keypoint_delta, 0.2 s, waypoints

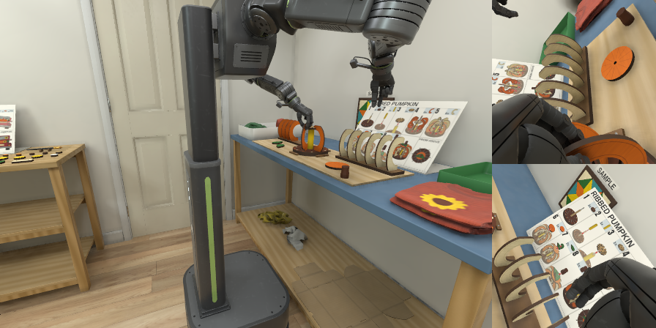R 462 26 844, 0 100 0, 62 0 78, 44, tips 13 11 104, 20 68 105, 5 68 106, -9 34 55, -18 33 50. L 286 141 1113, 19 97 16, -76 4 65, 0, tips 13 -32 104, 20 -45 105, 5 -44 105, -8 -35 47, -18 -35 43. Base. Camera 1088, 0 28 96, 100 1 0

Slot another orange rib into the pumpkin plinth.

R500500500497500497503500504t500500500i500500500m500500500r500501499l500500500 L500505501501501499501501499t505467480i496517491m498517490r500501500l500500500 B500500500
